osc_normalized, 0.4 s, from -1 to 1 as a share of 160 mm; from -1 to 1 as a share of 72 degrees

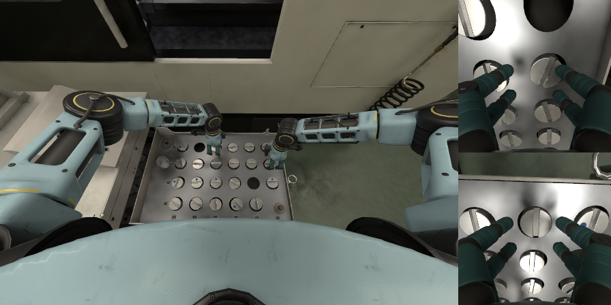R 407 -192 72, 0 0 -100, -100 -3 0, 50, tips 19 -33 131, 19 33 131, -19 33 131, -19 -33 131. L 479 64 64, -1 0 -100, 100 -9 -1, 49, tips 19 32 131, 19 -33 131, -19 -33 131, -19 32 131. Base. Head 0 62. Camera 119 -1 698, 47 0 -89, 0 -100 0

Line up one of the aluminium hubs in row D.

[-0.003, -0.002, 0.074, 0.000, 0.000, 0.000, 0.09, 0.000, 0.000, 0.000, 0.000, 0.000, 0.000, 0.000, 0.000, 0.000, 0.000, 0.000, 0.000, 0.036, 0.002, -0.130, 0.001, 0.000, -0.012, 0.10, 0.000, 0.007, -0.002, 0.000, 0.000, 0.000, 0.000, 0.000, 0.000, 0.000, 0.000, 0.000, 0.000, 0.000, 0.000, 0.000, 0.000]
